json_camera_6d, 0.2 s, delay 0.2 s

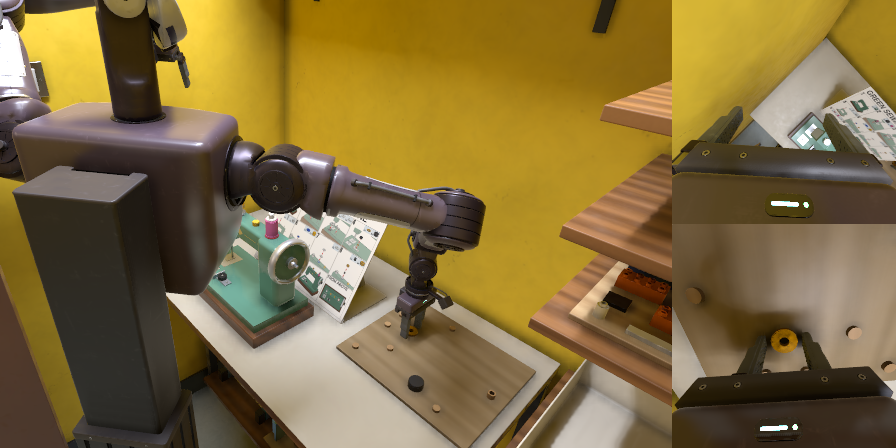R 201 278 1178, -5 88 48, -73 30 -62, 48. L -469 -394 1218, 0 62 78, 99 10 -7, 110. Base. Camera 822, 6 -87 -48
{"right": {"position": [0.201, 0.278, 1.178], "rotation": [0.687, 0.381, -0.619, -0.725, 0.297, -0.621], "gripper": 0.048}, "left": {"position": [-0.469, -0.394, 1.218], "rotation": [0.121, -0.777, 0.618, 0.993, 0.098, -0.072], "gripper": 0.110}, "base": [0.000, 0.000, 0.000]}

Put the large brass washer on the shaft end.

{"right": {"position": [0.201, 0.277, 1.178], "rotation": [0.687, 0.381, -0.619, -0.725, 0.294, -0.623], "gripper": 0.008}, "left": {"position": [-0.469, -0.394, 1.218], "rotation": [0.121, -0.777, 0.618, 0.993, 0.098, -0.072], "gripper": 0.110}, "base": [0.000, 0.000, 0.000]}
